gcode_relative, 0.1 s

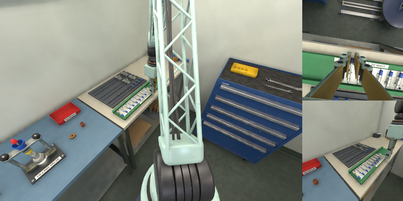R 475 -510 63, 2 0 -100, -3 100 0, 10. Camera 27 143 726, 42 -58 -70, -81 -58 0

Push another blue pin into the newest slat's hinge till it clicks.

G91 G1 X-1.9 Y-0.6 Z-7.0 A0.0 B0.0 C0.0 S0.0
